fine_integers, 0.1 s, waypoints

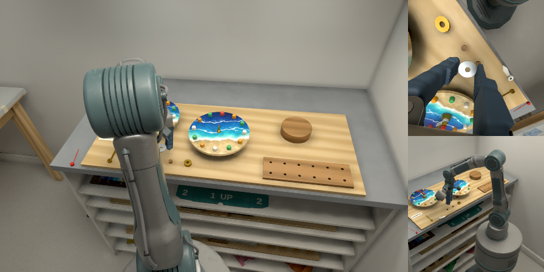R 405 165 75, -2 8 -100, -59 81 8, 34. Base. Camera -201 -171 789, 68 19 -71, 21 -98 -5
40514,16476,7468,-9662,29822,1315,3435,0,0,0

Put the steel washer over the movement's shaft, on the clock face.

46156,8141,11566,-6279,30558,1177,3115,85,-38,0
